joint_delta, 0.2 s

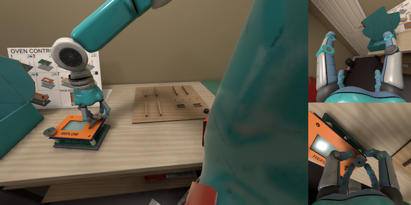R joints 80 42 -102 92 85 -58 -142, 461 -181 76, 3 0 -100, -87 -50 -2, 37, tips 0 -25 123, 25 0 123, 0 25 123, -25 0 123. L joints -61 73 37 143 -63 -10 -123, 344 406 368, 95 -31 -7, -29 -94 17, 126, tips 0 73 123, 73 0 123, 0 -73 123, -73 0 123. Torso joints 485. Base. Head -55 36. Camera 126 -72 344, 46 -66 -59, -82 -57 0

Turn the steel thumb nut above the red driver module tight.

R500500500500500500501492t500505500i496500500m500496500r504500500 B500500500
